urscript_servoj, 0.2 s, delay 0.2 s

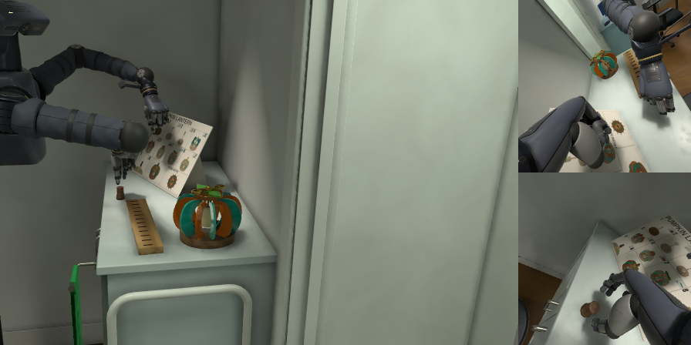R joints 81 15 -101 114 56 -49 34, 367 117 1028, 0 0 -100, 26 97 0, 47, tips 15 16 124, 23 77 125, 6 78 125, -10 40 66, -21 39 60. L joints 127 58 -130 105 -49 49 137, 500 221 1181, 0 0 -100, -34 94 0, 0, tips 21 -44 80, 17 -48 125, 6 -43 74, -10 -40 66, -22 -39 59. Torso joints 830. Base. Camera 306 -1689 1592, 30 91 -28, 95 -30 5
servoj([1.4089, 0.2673, -1.7621, 1.9839, 0.9801, -0.8560, 0.5974]) # right
rq_move(131) # right
set_thumb([0.015, 0.016, 0.124]) # right
set_index([0.023, 0.077, 0.125]) # right
set_middle([0.006, 0.078, 0.125]) # right
set_ring([-0.010, 0.040, 0.066]) # right
set_little([-0.021, 0.039, 0.060]) # right
servoj([2.2171, 1.0157, -2.2699, 1.8294, -0.8518, 0.8503, 2.3888]) # left
rq_move(255) # left
set_thumb([0.021, -0.044, 0.080]) # left
set_index([0.017, -0.048, 0.125]) # left
set_middle([0.006, -0.043, 0.074]) # left
set_ring([-0.010, -0.040, 0.066]) # left
set_little([-0.022, -0.039, 0.059]) # left
set_torso([0.830])
set_base([0.000, 0.000, 0.0000])

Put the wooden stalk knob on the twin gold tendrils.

servoj([1.3594, 0.2621, -1.7889, 1.9516, 0.9297, -0.8292, 0.5866]) # right
rq_move(170) # right
set_thumb([0.015, 0.023, 0.123]) # right
set_index([0.023, 0.073, 0.125]) # right
set_middle([0.006, 0.074, 0.124]) # right
set_ring([-0.011, 0.040, 0.066]) # right
set_thumb([0.022, -0.045, 0.081]) # left
set_ring([-0.009, -0.039, 0.067]) # left
set_base([0.000, 0.000, -0.0001])
